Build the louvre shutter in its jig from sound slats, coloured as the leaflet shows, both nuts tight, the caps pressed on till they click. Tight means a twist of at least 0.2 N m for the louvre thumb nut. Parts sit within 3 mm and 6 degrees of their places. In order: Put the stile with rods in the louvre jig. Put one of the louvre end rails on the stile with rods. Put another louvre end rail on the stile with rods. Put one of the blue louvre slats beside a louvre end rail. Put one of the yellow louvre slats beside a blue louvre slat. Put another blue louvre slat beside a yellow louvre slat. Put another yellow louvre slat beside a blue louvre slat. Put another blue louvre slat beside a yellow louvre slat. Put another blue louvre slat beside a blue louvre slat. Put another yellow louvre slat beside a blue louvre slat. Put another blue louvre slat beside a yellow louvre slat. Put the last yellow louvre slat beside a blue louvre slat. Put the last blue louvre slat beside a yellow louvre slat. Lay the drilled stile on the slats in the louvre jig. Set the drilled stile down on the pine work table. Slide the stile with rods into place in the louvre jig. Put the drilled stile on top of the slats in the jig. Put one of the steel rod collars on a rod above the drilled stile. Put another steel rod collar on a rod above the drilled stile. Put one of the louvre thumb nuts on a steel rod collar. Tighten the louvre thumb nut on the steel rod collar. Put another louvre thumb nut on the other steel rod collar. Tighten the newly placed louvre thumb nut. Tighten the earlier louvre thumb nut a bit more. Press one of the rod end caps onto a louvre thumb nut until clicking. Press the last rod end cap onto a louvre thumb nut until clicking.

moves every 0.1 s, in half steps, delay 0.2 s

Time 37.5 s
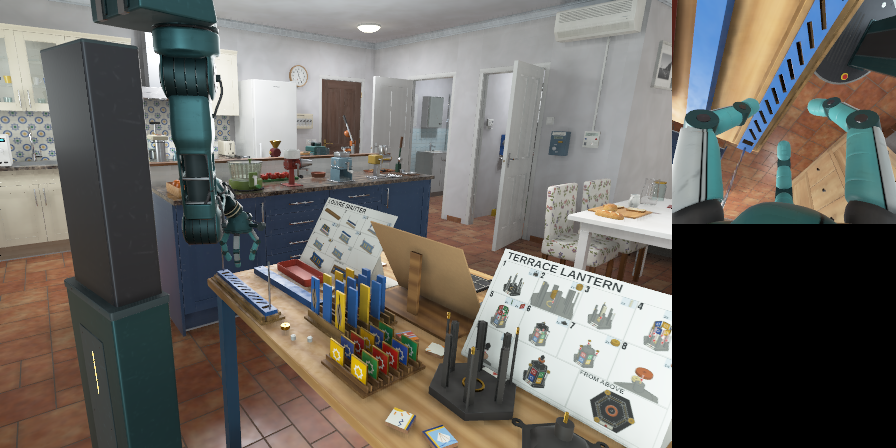C514 R424602563500600500420500440064t500460653i534520652m465520653e421560490

R590464489498526500500t500506500i496498500m505497500
R611488485498532500500t500502500m501499500
R615496484500532500500t500506498i496498498m504497498
R615502484500532500500t500501500i498499500m502499500
R613502485500532498500t500504499i496498499m504498499
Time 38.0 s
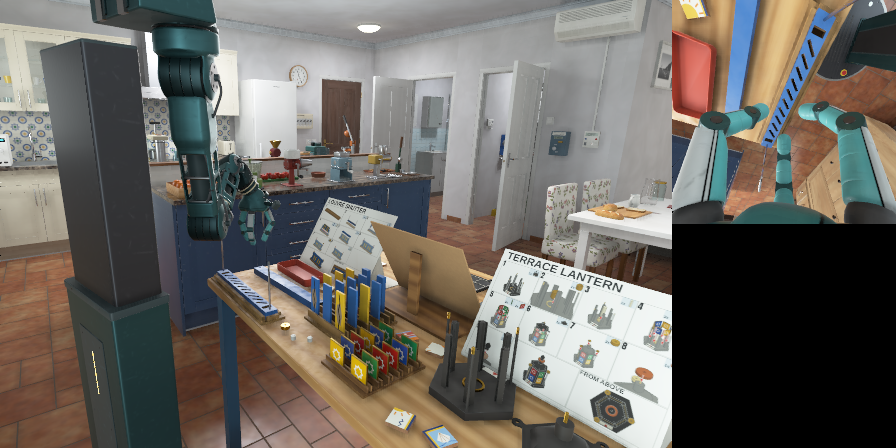C514 R444589560499600500410499457042t500472653i525515652m474515653e425559493

R611502485500532498500t500506498i493496498m507496498
R613502485498534498500t500499501i501500501m499500501
R615502484498534498500t500496501
R615502486500532498500
R613502483500532498500
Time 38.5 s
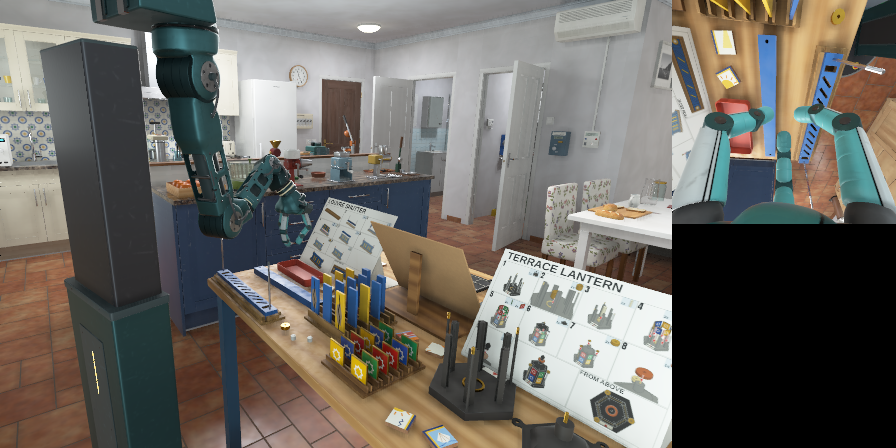C514 R473589556499600500401499485032t500476652i521512651m479512652e434557499

R613502485500532498500
R613502485500532498500
R613502485500532498500
R613500485498532498500
R611504485498532498500
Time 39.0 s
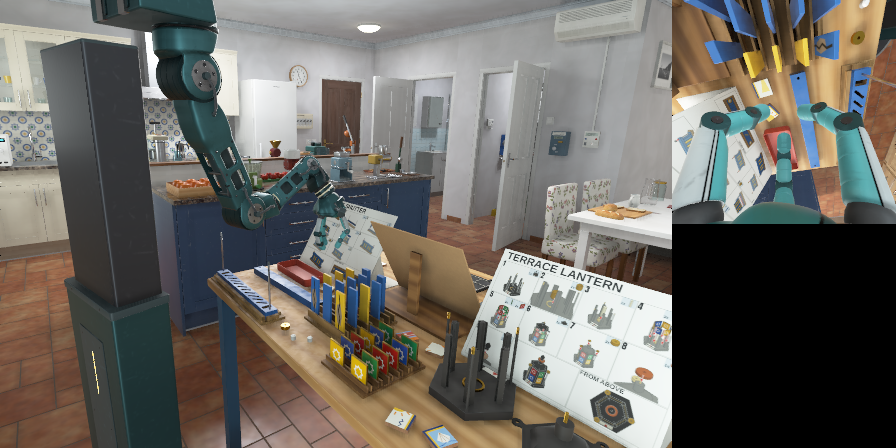C514 R503590552499600500401499514038t500472653i523513653m476514653e449552506

R598518486500528498500
R578534489500522498500
R545538493500514496500
R518534498
R502520500
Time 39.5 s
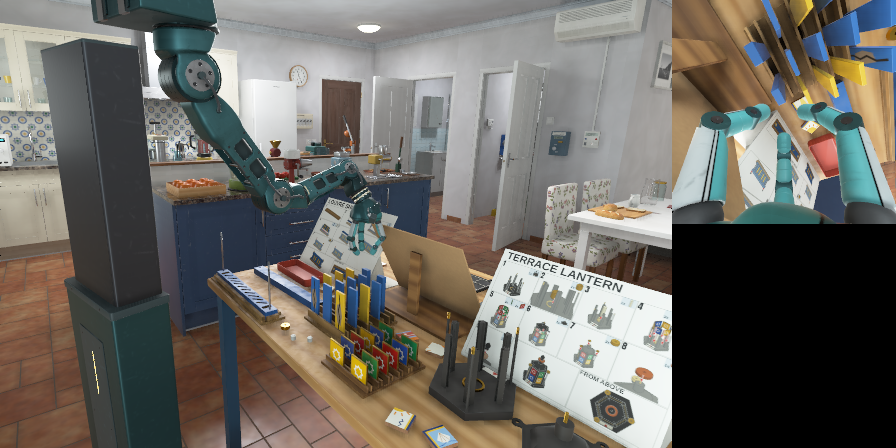C514 R528595548499600500408499538038t500472653i523513653m476514653e463543512

hold
R498500502500500500500
hold
hold
R500510500
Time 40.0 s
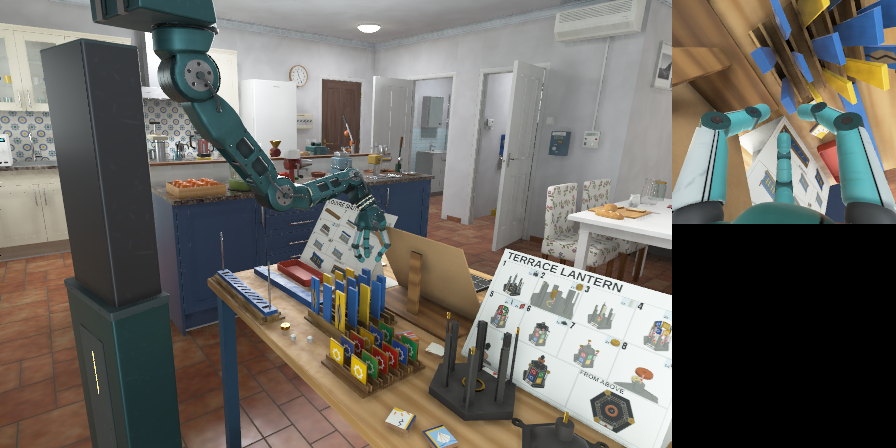C514 R529598548500600500408500539038t500472653i523513653m476514653e463543512

R498522500500502500500
R498536500
R498542500500502500500
R500536500
R500526500
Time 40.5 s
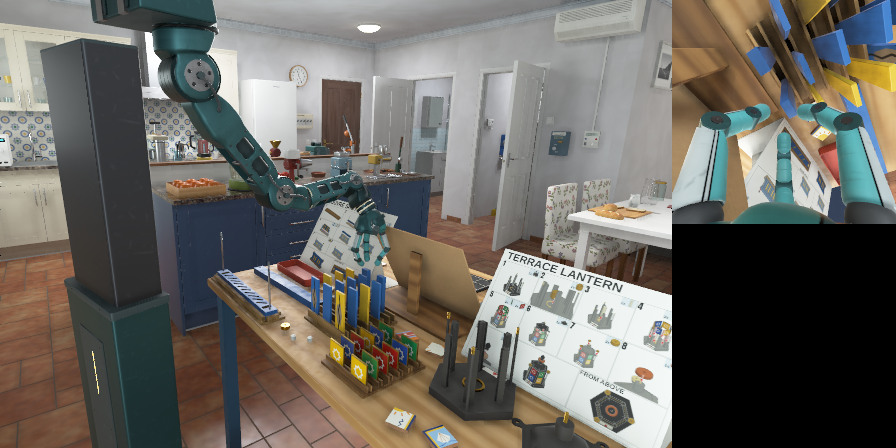C514 R529604548500600500408500540038t500472653i523513653m476514653e463543512

R500514500
hold
hold
Rt500503500i497498500m503498500
Rt500505500i495497500m505497500
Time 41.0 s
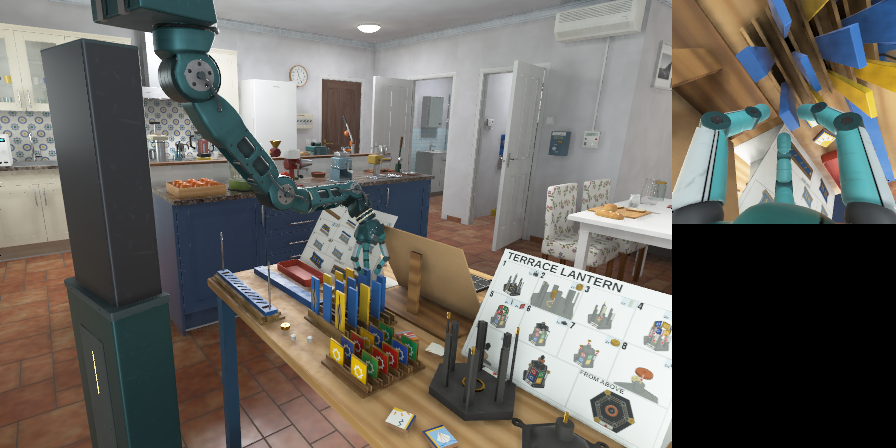C514 R529608548500600500409500540038t500472653i523513653m476514653e464542512

Rt500505500
Rt500505500i495497500m505497500
Rt500505500i495497500m505497500
Rt500505500i495497500m505497500
Rt500505500i495497500m505497500
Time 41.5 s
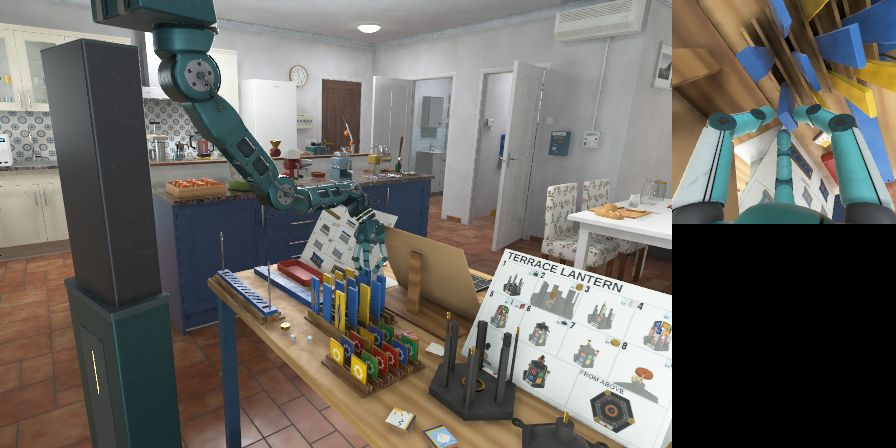C514 R529608548500600500409500540023t500480653i517510653m483510653e463542512

Rt500501499i497498498m503498498
Rt500504498i493496496m507496496
Rt500507496i488493493m510494494
Rt500508496i487493493m511494494
R500490500t500506497
